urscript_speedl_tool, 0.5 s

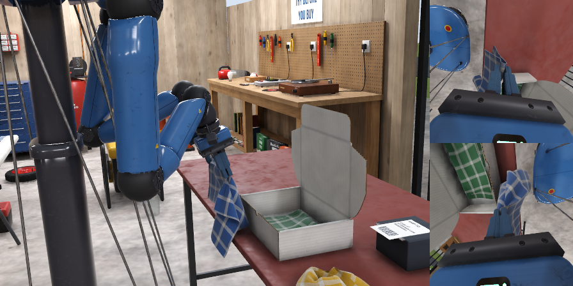R 14 361 1211, 32 94 9, -91 33 -25, 3. L -29 361 1366, 31 94 9, 91 -33 26, 11. Base. Camera 527, -1 22 97, 100 5 0

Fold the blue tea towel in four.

speedl(in_tool([0.000, 0.000, 0.000, 0.00, 0.00, 0.00]), a=5) # right
rq_move(239) # right
speedl(in_tool([0.000, 0.000, 0.000, 0.00, 0.00, 0.00]), a=5) # left
rq_move(241) # left
set_base([0.000, 0.243, -0.001])
